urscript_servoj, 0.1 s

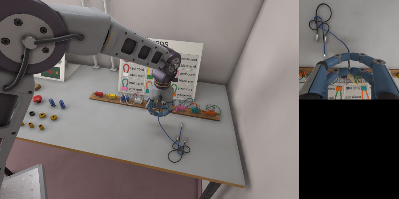R joints -13 31 92 2 56 -131, 894 145 103, 2 4 -100, -79 61 1, 0, tips 18 -3 137, 18 9 137, -18 9 130, -18 -9 131. Torso joints 300. Camera 601 -259 622, 38 63 -67, 87 -49 3
servoj([-0.2298, 0.5431, 1.5971, 0.0411, 0.9761, -2.2822])
rq_move(255)
set_thumb([0.018, -0.003, 0.137])
set_index([0.018, 0.009, 0.137])
set_middle([-0.018, 0.009, 0.130])
set_ring([-0.018, -0.009, 0.131])
set_torso([0.300])

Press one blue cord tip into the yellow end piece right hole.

rq_move(229)
set_thumb([0.018, -0.011, 0.141])
set_index([0.018, 0.018, 0.143])
set_middle([-0.018, -0.019, 0.107])
set_ring([-0.018, 0.020, 0.106])
